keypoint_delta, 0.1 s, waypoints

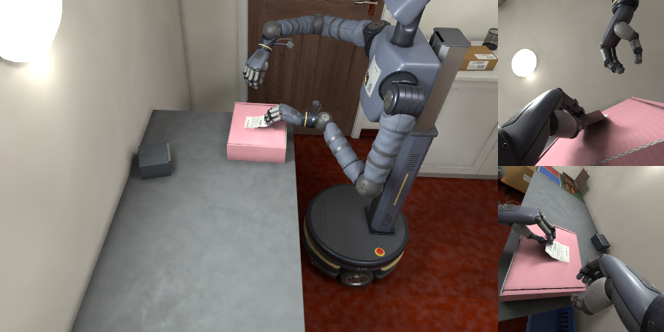R 46 902 1415, -4 100 -5, -56 -7 -82, 30, tips 15 25 124, 21 69 125, 4 70 125, -12 70 122, -27 72 109. L 89 966 1255, -81 56 17, 57 82 3, 0, tips 15 -43 123, 20 -54 124, 4 -55 125, -12 -50 121, -28 -52 109. Base. Camera 1879, 1 70 71, 100 -1 0

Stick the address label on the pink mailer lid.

R500500500498500496503500504t500500500i500500500m500500500r500500500l500500500 L500500500t500495498i500506497m500504497r500500500l500499500 B500500500
